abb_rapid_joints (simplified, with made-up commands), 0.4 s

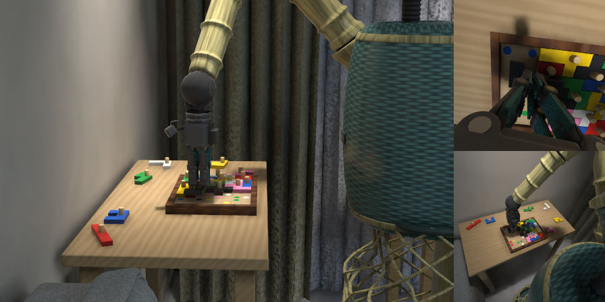R joints 141 4 35 122 -45 -35 76, 564 24 72, 0 1 -100, -17 -98 -1, 6. Torso joints 497. Camera 407 1597 502, 5 -97 -22, -100 -5 0
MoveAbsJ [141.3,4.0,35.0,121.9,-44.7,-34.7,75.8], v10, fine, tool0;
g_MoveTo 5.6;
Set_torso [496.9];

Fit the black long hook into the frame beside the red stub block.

MoveAbsJ [140.3,2.8,34.0,121.9,-45.2,-32.8,76.2], v40, fine, tool0;
g_MoveTo 0.0;
